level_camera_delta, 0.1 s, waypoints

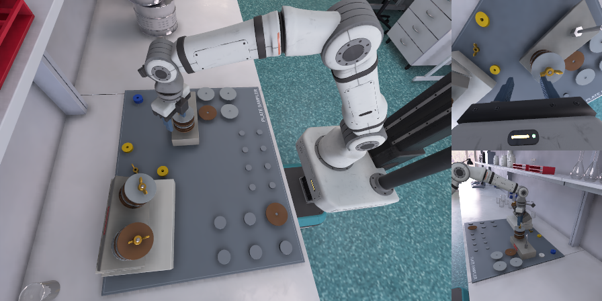R -104 543 378, 0 100 1, 51 -1 86, 56. Base. Camera 710, 9 89 45, 99 -10 0

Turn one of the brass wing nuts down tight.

R476500515499502500499
